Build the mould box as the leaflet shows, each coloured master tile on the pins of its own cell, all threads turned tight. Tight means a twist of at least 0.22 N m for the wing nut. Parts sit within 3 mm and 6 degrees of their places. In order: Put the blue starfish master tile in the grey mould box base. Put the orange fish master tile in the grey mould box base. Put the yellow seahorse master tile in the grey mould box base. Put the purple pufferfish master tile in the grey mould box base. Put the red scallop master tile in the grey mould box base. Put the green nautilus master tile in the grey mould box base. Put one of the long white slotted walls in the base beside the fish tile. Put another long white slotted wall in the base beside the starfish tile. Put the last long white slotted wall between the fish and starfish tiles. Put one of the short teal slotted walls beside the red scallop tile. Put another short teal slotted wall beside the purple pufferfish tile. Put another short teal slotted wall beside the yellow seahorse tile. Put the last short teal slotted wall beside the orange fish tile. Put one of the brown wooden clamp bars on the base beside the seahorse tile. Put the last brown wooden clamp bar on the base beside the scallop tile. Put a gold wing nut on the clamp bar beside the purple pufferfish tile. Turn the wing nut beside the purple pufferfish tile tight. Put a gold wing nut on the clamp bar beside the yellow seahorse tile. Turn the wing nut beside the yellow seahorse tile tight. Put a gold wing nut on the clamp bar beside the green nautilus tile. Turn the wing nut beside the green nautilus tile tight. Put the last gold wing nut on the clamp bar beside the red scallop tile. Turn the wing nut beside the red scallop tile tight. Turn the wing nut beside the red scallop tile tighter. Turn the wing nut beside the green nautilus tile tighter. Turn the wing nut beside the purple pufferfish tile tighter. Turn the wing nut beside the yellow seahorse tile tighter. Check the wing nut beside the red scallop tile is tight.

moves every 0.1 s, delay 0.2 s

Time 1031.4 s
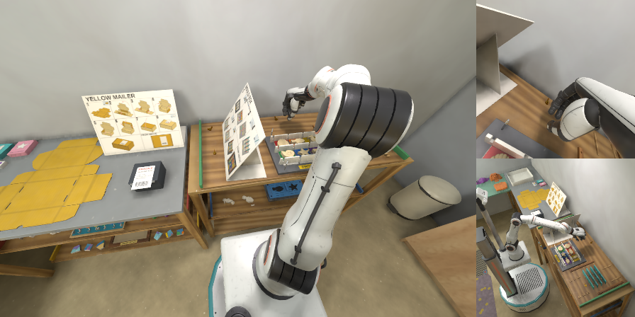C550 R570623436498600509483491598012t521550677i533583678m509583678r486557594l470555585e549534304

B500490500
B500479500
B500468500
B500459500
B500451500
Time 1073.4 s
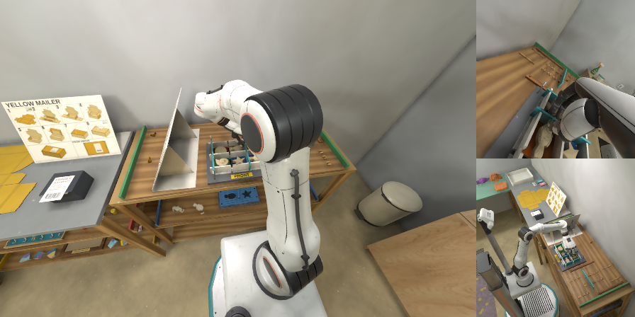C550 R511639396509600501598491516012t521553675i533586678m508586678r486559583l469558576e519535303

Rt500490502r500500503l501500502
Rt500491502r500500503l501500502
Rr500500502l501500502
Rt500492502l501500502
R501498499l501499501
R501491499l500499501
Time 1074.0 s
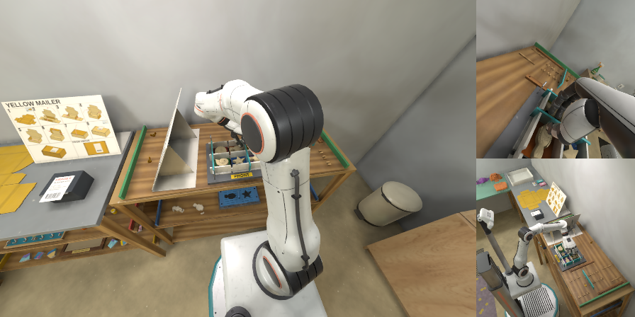C550 R511639397509600501598491516018t522546676i533586679m509586678r486557593l469556583e519535303

R507481500500495500500t499498501
R516472501500489500500t500505499
R528474502500482500500t500507499
R539484504501474500500
R546493505501469500500
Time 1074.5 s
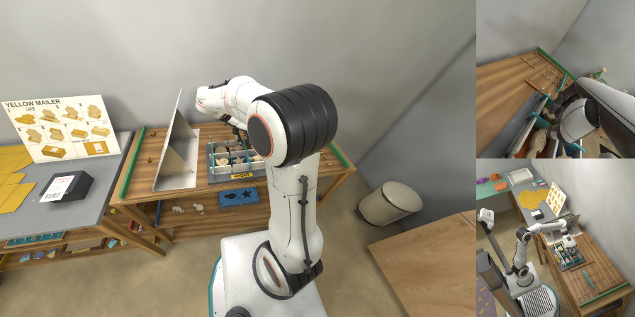C550 R514631397509600501597491524023t521541678i533586679m509586678r486557594l469555584e522532298

R548497505501468500500
R545498504502470500500
R543499504502471500500
R541500504502472500500
R535499503502477500500
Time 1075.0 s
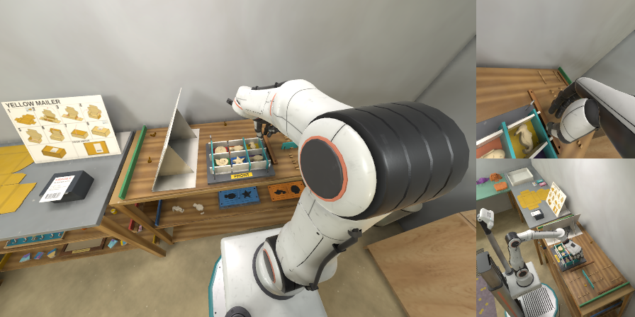C550 R537627401506600505569492572018t522546677i533586679m509586678r486557594l469555584e535527277

R529498503503482500500
R521498502502487500500
R516499502502490500500
R514499502501492500500
R514500501501493500500
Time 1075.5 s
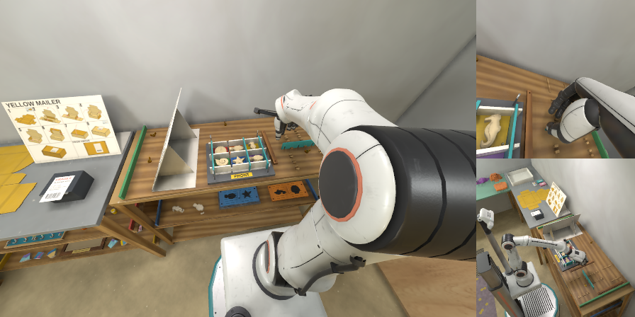C550 R554628403503600508534492594018t522546677i533586679m509586678r486557594l469555584e537526270

R513500501501493500500
R512500501501492500500
R512500501500492500500
R513500501500492500500
R515501502500491500500
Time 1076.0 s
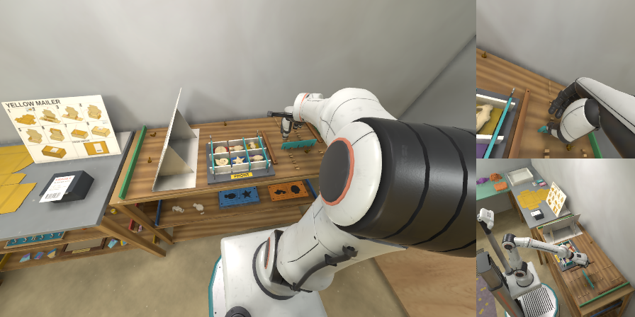C550 R561628404501600509519491598018t522546677i533586679m509586678r486557594l469555584e537526272

R517500502501489500500
R518503502501487500500
R520509503501486500500
R521515503500486501500
R516517502500490500500
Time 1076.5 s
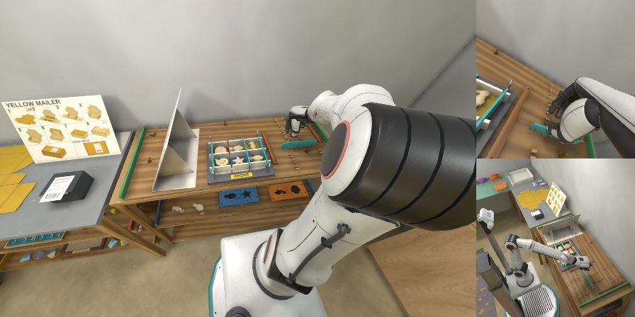C550 R569628405499600510499490600018t522546677i533586679m509586678r486557594l469555584e540527278

R508516500501495500500
R502511499
R500504499500500500500
hold
hold
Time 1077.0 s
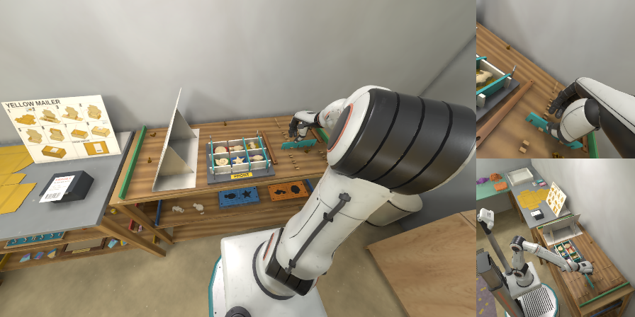C550 R575636407497599510484489598018t522546677i533586679m509586678r486557594l469555584e546529287

hold
hold
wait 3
R499508499
R498516499500500499500
R499517500
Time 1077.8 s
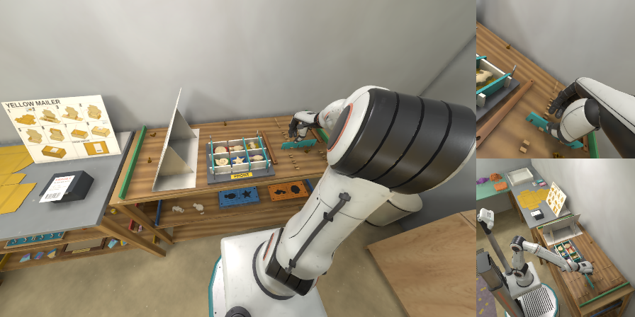C550 R575637407497599510484490598018t522546677i533586679m509586678r486557594l469555584e546529287

R500513499
R500508499
hold
hold
hold
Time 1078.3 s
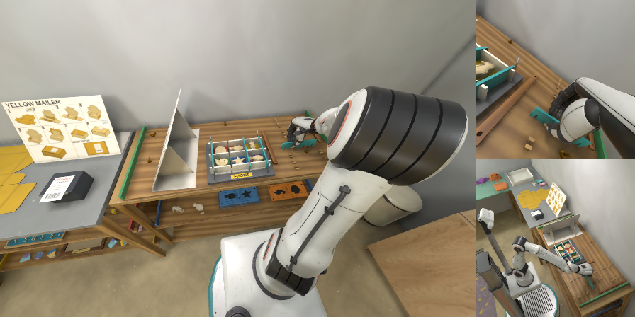C550 R575644407498599510484490598018t522546677i533586679m509586678r486557594l469555584e547529290

hold
Rt500503500i500496499m500498500
Rt500505500i500494499m500495500
Rt500505500i500494500
Rt500505500i500496500m500495500
Rt500505500i500495500m500495500
Rt499505500i500495500m500495500
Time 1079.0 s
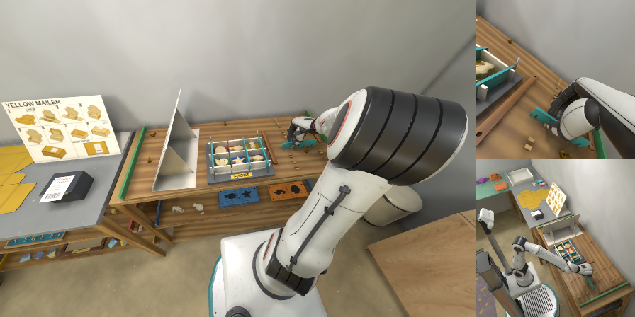C550 R575644407498599510484490598009t522551677i533580678m509582678r486557594l469555584e547529290

Rt499500500i501500500m500495500
Rt501513495i499494497m500495497r500500498l501500499
Rt503527489i497488495m499490494r500500496l501501496
Rt504537483i496484493m499486491r500500496
Rt504535485r500500496l501501496
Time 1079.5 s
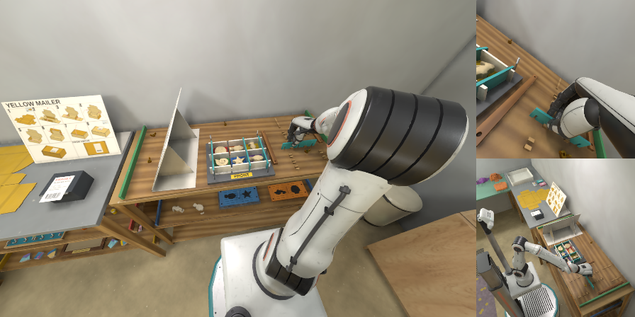C550 R575644407498599510484490598002t522553677i534577678m509576678r486557593l469555584e547529290

Ri496483493m498485492r500500496l501501497
Rr500501496l501501497
Rr500501496l500501497
hold
R500497499r500501496l500501497
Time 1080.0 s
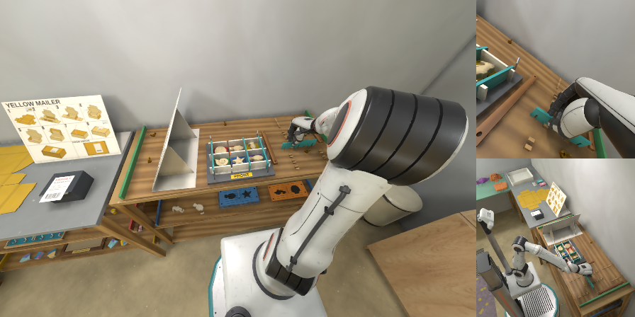C550 R575644407498599510484490598000t521556676i534577678m508577677r486558586l470557578e547529290

R499491499
R499482499r500501497l500501497
R498472499
R495465499500502500500r499502498
R486467498500507500500
